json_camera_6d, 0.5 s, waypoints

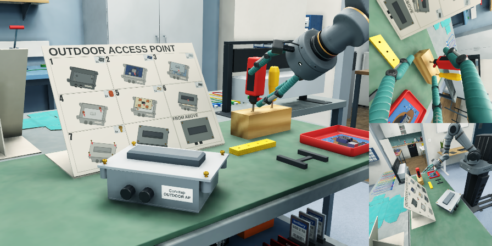R 208 -92 1005, -46 36 81, -59 -81 2, 89. Camera 314, 1 -97 -24
{"arm": {"position": [0.208, -0.092, 1.005], "rotation": [-0.667, 0.468, -0.580, -0.588, -0.808, 0.024], "gripper": 0.089}}

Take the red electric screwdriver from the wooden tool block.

{"arm": {"position": [0.235, -0.114, 1.058], "rotation": [-0.612, 0.616, -0.497, -0.528, -0.785, -0.323], "gripper": 0.089}}
